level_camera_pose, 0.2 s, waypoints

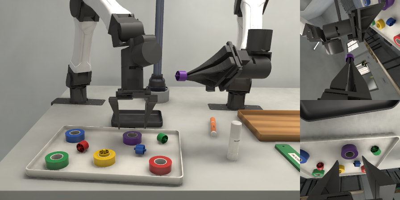R -42 301 702, 3 93 -37, 100 0 10, 67. L 98 158 671, -94 -6 -34, 20 70 -68, 4. Camera 1152, 1 31 95, 100 -2 0
R489575426503593463600500510067 L524539418406494466520570432004

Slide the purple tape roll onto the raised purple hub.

R489576426503593463599501510066 L524539418406494465520571433000
